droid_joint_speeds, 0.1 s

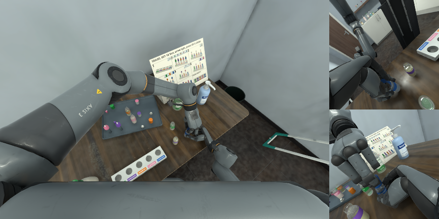R joints -24 26 -24 88 -35 22 118, 410 -140 39, 24 89 -40, 97 -26 0, 21, tips 17 25 124, 25 64 126, 6 63 125, -14 43 57. L joints 84 5 -121 52 -24 62 55, 406 -131 91, 1 0 -100, 92 40 1, 10, tips 18 -29 123, 24 -52 124, 6 -60 125, -13 -42 57. Torso joints 735. Base. Head 0 57. Camera 120 -1 727, 55 0 -84, 0 -100 0

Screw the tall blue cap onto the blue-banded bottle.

[0.00, 0.00, 0.00, 0.00, 0.00, 0.00, 0.00, 0.93, 0.000, 0.000, 0.000, 0.000, 0.000, 0.000, 0.000, 0.000, 0.000, 0.000, 0.000, 0.000, 0.00, 0.02, 0.01, 0.03, -0.02, -0.02, -0.04, 0.93, -0.005, 0.100, 0.030, 0.005, -0.048, 0.017, 0.000, -0.067, 0.026, 0.000, 0.000, 0.000, 0.000, 0.000, 0.000, 0.00, 0.00, 0.00]
